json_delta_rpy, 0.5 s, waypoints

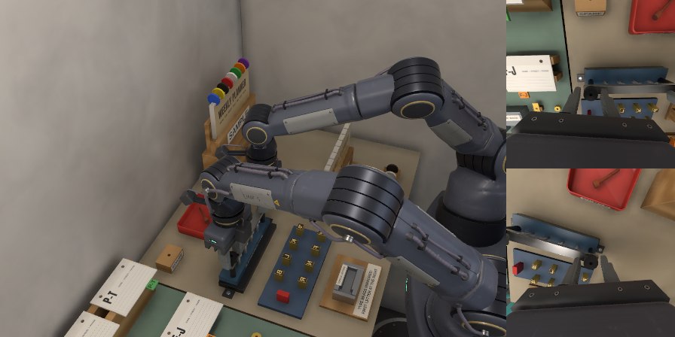R 534 -1 100, 0 0 -100, 33 -94 0, 37. L 545 175 101, 0 0 -100, -17 -99 0, 37. Base. Camera 247 808 962, 27 -70 -66, -94 -33 -3

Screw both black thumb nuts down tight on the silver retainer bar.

{"right": {"position": {"x": 0.6, "y": 0.3, "z": -0.4}, "rotation": {"roll": -0.1, "pitch": 0.2, "yaw": 31.4}}, "left": {"position": {"x": 0.2, "y": 0.3, "z": 0.0}, "rotation": {"roll": -0.1, "pitch": 0.2, "yaw": 31.4}}, "base": {"forward": 0.1, "left": 0.0, "turn_left": 0.0}}
